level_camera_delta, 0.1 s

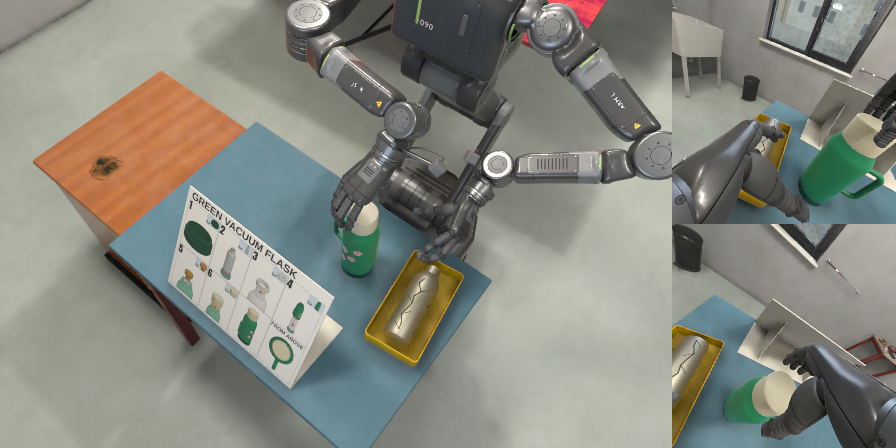R 79 940 593, 0 100 1, -75 0 -66, 89, tips 15 -5 124, 21 99 125, 4 99 125, -13 97 122, -28 98 105. L 212 1036 598, -82 57 -2, -2 0 100, 96, tips 15 13 123, 23 -104 125, 6 -106 125, -10 -40 66, -22 -40 59. Base. Camera 1926, 2 86 51, 100 -2 0

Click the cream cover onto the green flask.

R502473510494503496497t500501500i500499500m500499500r500500500l500500500 L518493501500500500500t500500500i500498499m500500500r500500500l500500500 B500500500
